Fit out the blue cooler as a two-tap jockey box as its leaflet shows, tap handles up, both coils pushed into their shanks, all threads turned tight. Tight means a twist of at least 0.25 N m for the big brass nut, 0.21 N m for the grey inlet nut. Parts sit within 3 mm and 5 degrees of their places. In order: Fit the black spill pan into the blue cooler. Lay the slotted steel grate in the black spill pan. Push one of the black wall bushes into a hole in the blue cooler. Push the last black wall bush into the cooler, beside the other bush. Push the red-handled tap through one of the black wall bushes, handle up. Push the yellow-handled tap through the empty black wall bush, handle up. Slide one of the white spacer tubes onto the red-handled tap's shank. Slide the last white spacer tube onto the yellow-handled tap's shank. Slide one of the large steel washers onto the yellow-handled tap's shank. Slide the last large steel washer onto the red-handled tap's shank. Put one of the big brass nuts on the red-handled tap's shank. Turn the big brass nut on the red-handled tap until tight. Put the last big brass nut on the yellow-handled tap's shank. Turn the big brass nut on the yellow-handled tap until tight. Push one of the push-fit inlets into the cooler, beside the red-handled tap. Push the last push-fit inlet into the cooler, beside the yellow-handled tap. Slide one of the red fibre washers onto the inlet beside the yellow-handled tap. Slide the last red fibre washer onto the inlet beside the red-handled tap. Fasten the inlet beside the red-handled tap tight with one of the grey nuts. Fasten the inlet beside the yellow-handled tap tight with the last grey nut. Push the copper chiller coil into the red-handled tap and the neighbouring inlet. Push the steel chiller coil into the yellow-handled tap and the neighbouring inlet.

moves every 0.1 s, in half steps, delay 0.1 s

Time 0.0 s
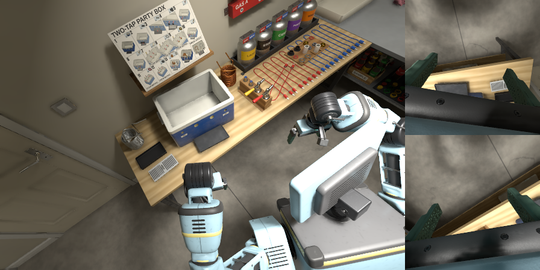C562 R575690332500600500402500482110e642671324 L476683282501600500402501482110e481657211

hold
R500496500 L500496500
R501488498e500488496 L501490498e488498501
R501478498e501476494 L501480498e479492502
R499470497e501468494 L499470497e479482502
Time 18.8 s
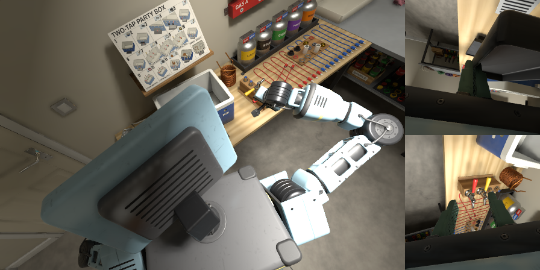C562 R539684378492587550421464550050e610649315 L418720325565564540447501585002e353709235

L611486551
L607498564501504498500
L602504575
L598510580500502500500
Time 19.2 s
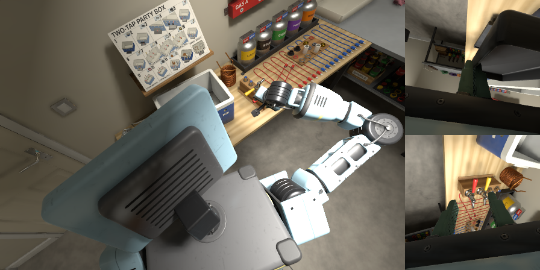C562 R539684378493587549421465550050e610649315 L444719340567564537450501587002e366717258

L597514582500502500500
L595516581
L595518581502502501500
L591526579502502501500
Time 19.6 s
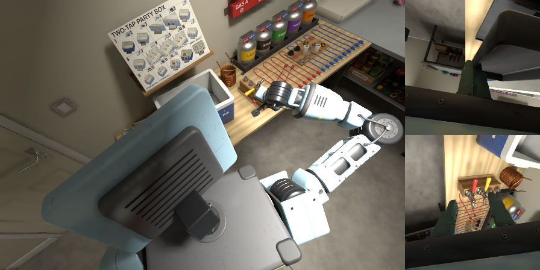C562 R539684378493587549421465550050e610649315 L466722357568564536452501588002e383718278

L584544571500504500500
L574560560500506500500
L546568539502504501500
L520562518502502501500
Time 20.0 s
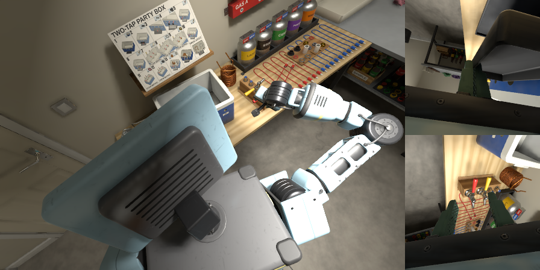C562 R540684378492587549421465550050e610649315 L479734367568565533456501590002e398718287

L503540503
hold
hold
hold
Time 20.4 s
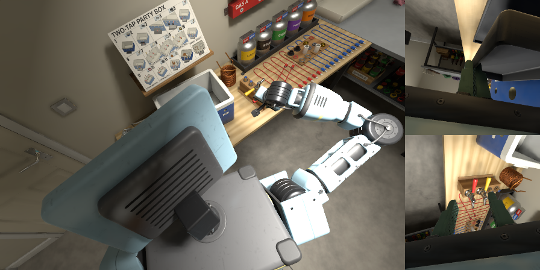C562 R540684378492587549421464550050e610649315 L480738367569565533456501590002e399720286

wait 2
L502526505500502500500
L503552508500504500500
L506560507501504498500
L504552506501504498500
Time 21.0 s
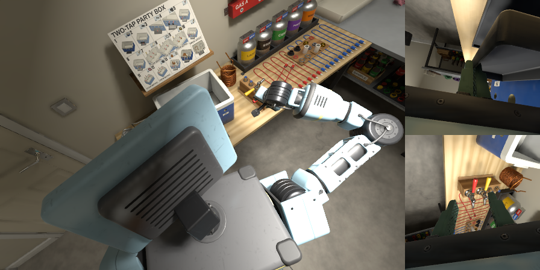C562 R540684378492587549421465550050e610649315 L480746369570564532458501591002e402721285

L504548502
L500538500
L500522500
hold
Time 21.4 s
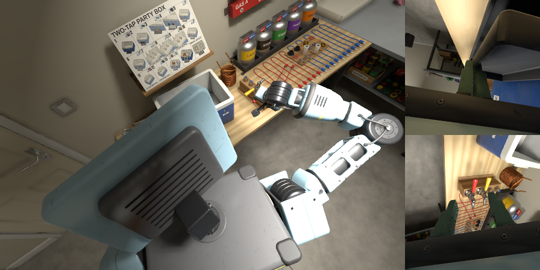C562 R540684378492587549421464550050e610649315 L480754369570564531459501591002e404723284

L500500500
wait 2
L500502500499500502500
L501506498499498502500
L501508498
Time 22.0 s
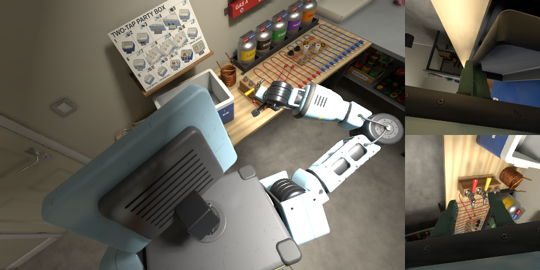C562 R539684378492587549421464550050e610649315 L481755369570565531459501591002e404723284

L500510500
L500510500
L500510500
L500512500
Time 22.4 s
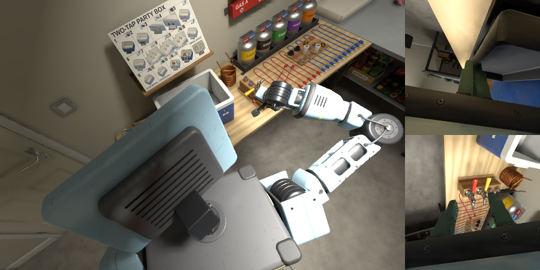C562 R539684378492587549421464550050e610649315 L481757369570565531458501591002e404723284

L500500500500500500500
L500498500497500501500
hold
hold
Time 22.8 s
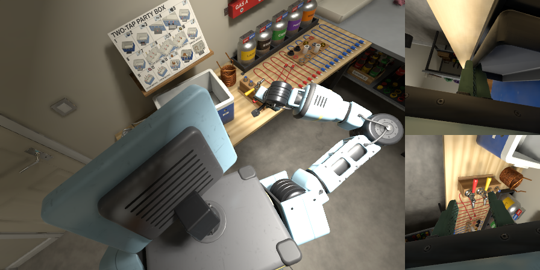C562 R539684378492587549421465550050e610649315 L481757369570565531458501591002e404723284

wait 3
L500498500
L500496500
L501496503
L502500505
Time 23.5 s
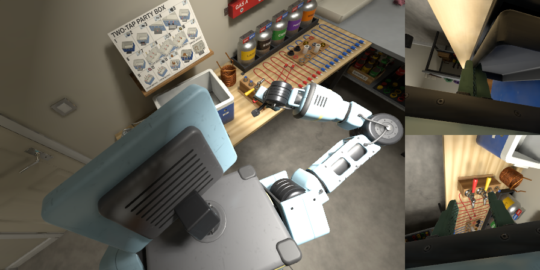C562 R539684378492587549421464550050e610649315 L481756369570565531458501591002e405723284

L503504503
L502508501
L500510500
L498514499497500501500
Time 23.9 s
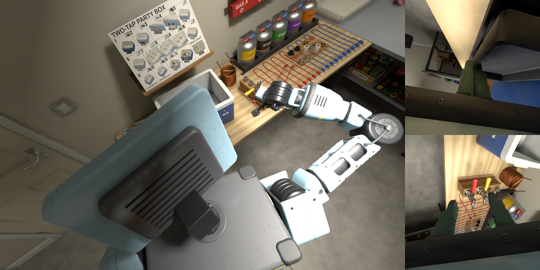C562 R540684378492587549421464550050e610649315 L481757370570564531458501591002e405723284

L500500500500500500500
L500500500499500502500
hold
hold
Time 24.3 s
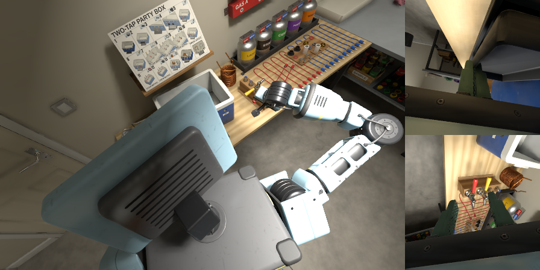C562 R540684378492587549421465550050e610649315 L481757370570564531458502591002e405723285

hold
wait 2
L498500499499500502500
L498496499
L497496497
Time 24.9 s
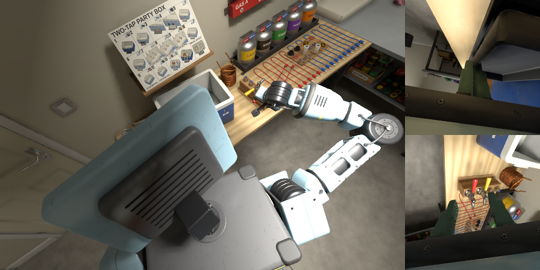C562 R540684378492587549421464550050e610649315 L481756370570565531458502591002e405723285

L495496496499500502500
L494500493
L494502495
L495506496
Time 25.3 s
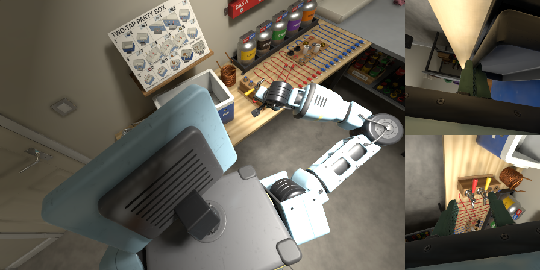C562 R539684378492587549421464550050e610649315 L480756369569565531458502591002e404723284

L498508499499500502500
L498512499
L500500500500500500500
L500500500499500502500
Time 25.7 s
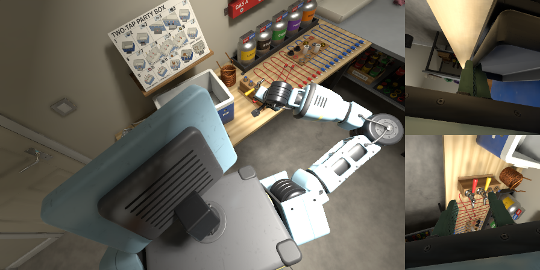C562 R540684378492587549421464550050e610649315 L480757369570564531458501591002e404724283

hold
L500500500
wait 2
L498500499499500502500
L498498499
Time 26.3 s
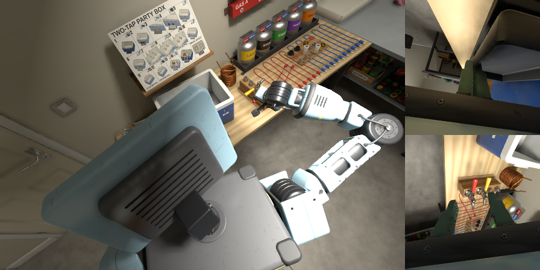C562 R539684378492587549421464550050e610649315 L480757369569565531458501591002e404723284

L500496500
L503496503
L506496507
L507498508
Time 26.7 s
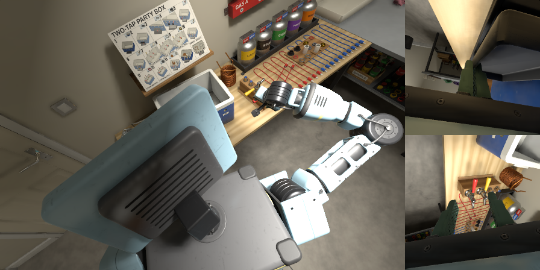C562 R539684378492587549421464550050e610649315 L480756369569566531458501591002e404723284

L507500508
L506502507
L504504506
L501508503
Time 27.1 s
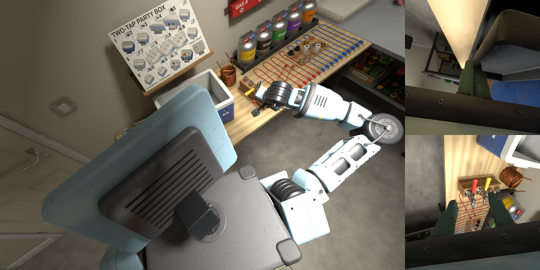C562 R540684378492587549421464550050e610649315 L482756371569566531458501591002e406722286

L500508500
L501510498
L500510500
L500510500
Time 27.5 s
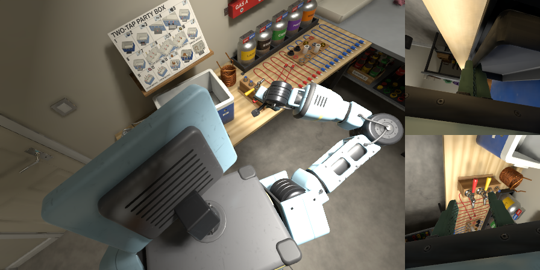C562 R539684378492587549421464550050e610649315 L482758371569565531458501591002e406723285

L498512499
L499512497
L500500500499500502500
hold
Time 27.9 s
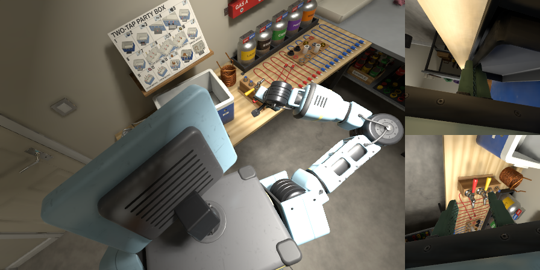C562 R539684378492587549421464550050e610649315 L482759371570564532458500591002e406723285

L500498500497500501500
hold
hold
hold
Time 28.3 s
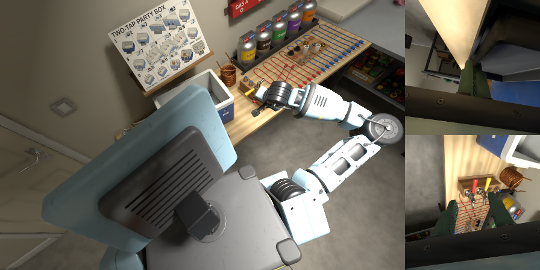C562 R539684378492587549421464550050e610649315 L482758371569565532458501591002e406723285

L500502500497500501516
hold
hold
hold
hold
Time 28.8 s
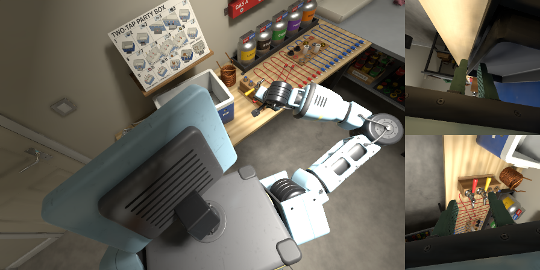C562 R539684378492587549421464550050e610649315 L482759371569565531458501591018e407723285

hold
L501474498
L503446493503500499500
L510430474
L521434450
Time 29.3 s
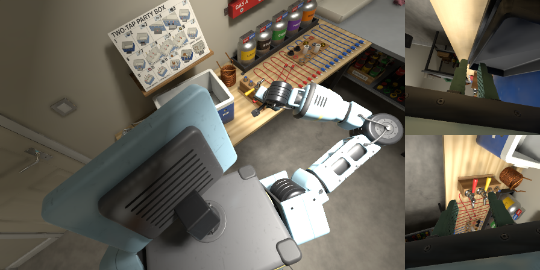C562 R540684378492587549421464550050e610649315 L482751370569565532458501591018e404722285

L530456426
L531486417
L521498444
L507500479
